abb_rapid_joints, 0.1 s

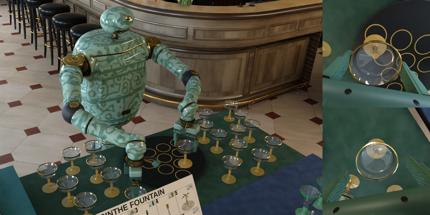R joints 82 36 -90 64 110 -92 5, 587 -292 142, 0 0 -100, 78 -63 0, 110. L joints 80 8 -79 65 107 -111 20, 550 40 179, -2 3 -100, -95 -32 1, 89. Torso joints 329. Base. Camera 1487 -1024 1136, -64 61 -47, 68 73 3
T_ROB_R: MoveAbsJ [82.5,35.7,-90.0,63.8,110.0,-91.9,5.4], vmax, fine, tool0;
T_ROB_R: g_MoveTo 110.0;
T_ROB_L: MoveAbsJ [79.6,7.8,-79.3,64.6,106.8,-111.5,19.9], vmax, fine, tool0;
T_ROB_L: g_MoveTo 89.0;
Set_torso [329.0];
Set_base [0.0,0.0,0.0];

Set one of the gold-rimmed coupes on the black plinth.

T_ROB_L: MoveAbsJ [78.3,5.0,-79.3,59.9,103.1,-108.5,17.3], vmax, fine, tool0;
T_ROB_L: g_MoveTo 84.0;
Set_base [0.2,0.2,0.0];
